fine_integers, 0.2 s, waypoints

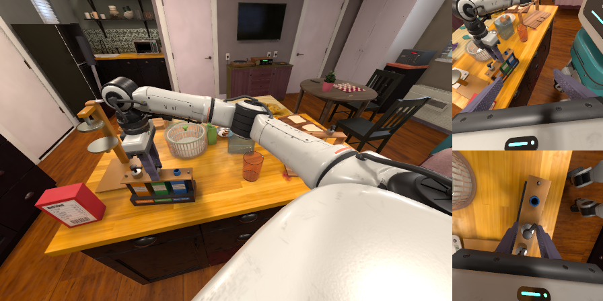R 547 -116 152, 0 0 -100, -85 53 0, 45. L 368 136 340, 2 -75 -66, -100 0 -3, 128. Base. Head -42 40. Camera 133 -57 532, 57 -52 -64, -67 -74 0
54736,-11598,15164,-15216,27483,-46,4529,36771,13593,33969,17183,-17333,8060,12800,0,0,0,-7393,6988

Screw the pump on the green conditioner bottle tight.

54736,-11598,16265,-16165,26934,-45,4529,36763,13593,33985,17187,-17327,8063,12800,49,-9,-3,-7380,6992
